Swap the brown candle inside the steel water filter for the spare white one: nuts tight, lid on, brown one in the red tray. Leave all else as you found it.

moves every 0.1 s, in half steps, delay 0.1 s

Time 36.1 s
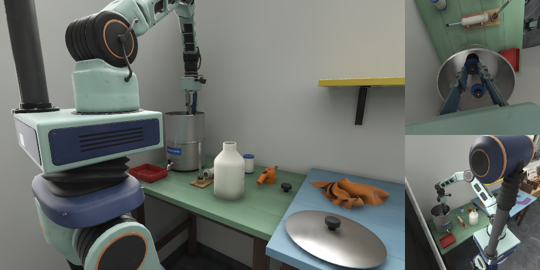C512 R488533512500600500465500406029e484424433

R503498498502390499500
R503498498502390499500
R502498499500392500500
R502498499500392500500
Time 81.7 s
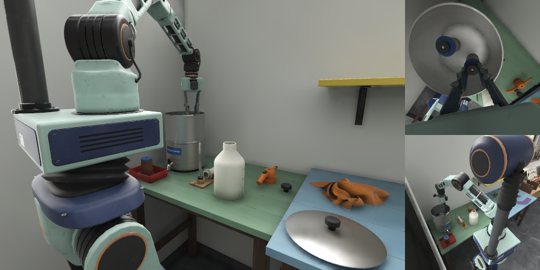C512 R489534512500600500599500513028e452423442

R500502503500586500500
R500502503500566500500
R500502503501536502500
R500502503501512502510
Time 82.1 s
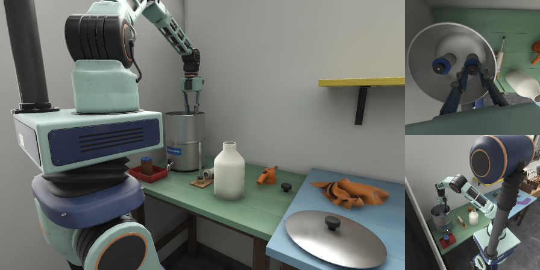C512 R489534512500600500593500464028e448425443

hold
hold
hold
hold
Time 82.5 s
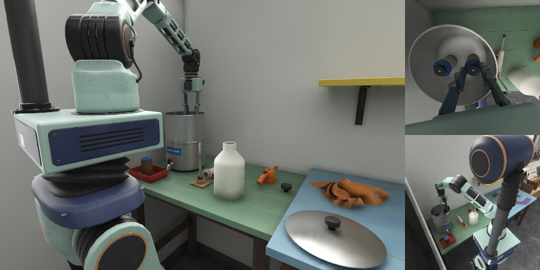C512 R488534512500600501593500463039e448425444

hold
hold
R502500499500452500500
R502500499499406498500
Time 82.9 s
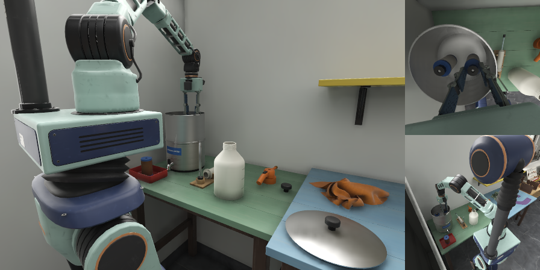C512 R489534512500600500597500477039e450425443

R500500500500392500500
R498500501500392500500
R500498500502392499500
R500498500500390500500
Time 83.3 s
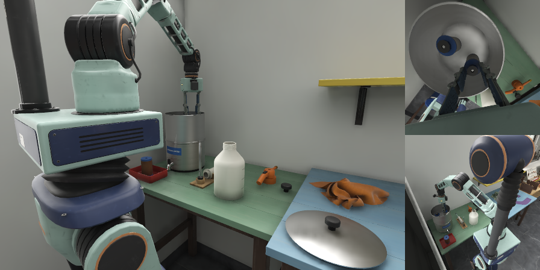C512 R488534512500600500583500556039e456423441

R500500500500390500500
R501500502500388500500
R500500500500388500500
R500498500500392500500
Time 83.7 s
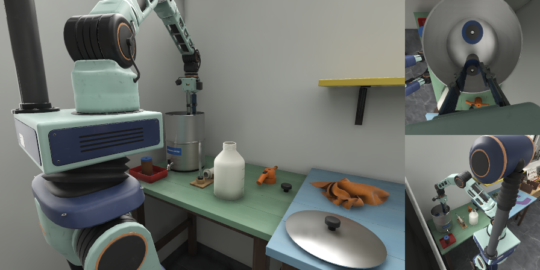C512 R488534512500600500514500599039e462422440

R500500500500390500500
R500500500500390500500
R500500500500390500500
R499500498500392500500e537500491
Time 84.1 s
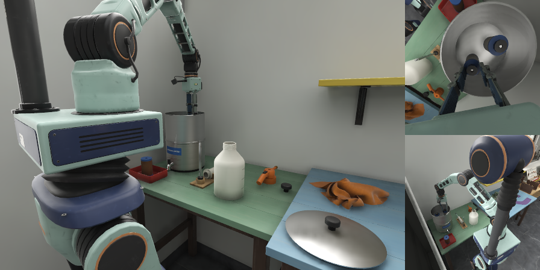C512 R488534512500600500435501576039e468421438

R500500497500392500500
R502500499500390500500
R500500500500390500500
R500500500500390500500
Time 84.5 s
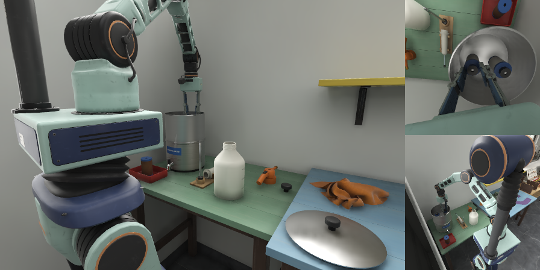C512 R488534512500600500400500504039e476422436

R500500500500390500500
R500500500500392500500
R501500502500392500500
R500500500500390500500
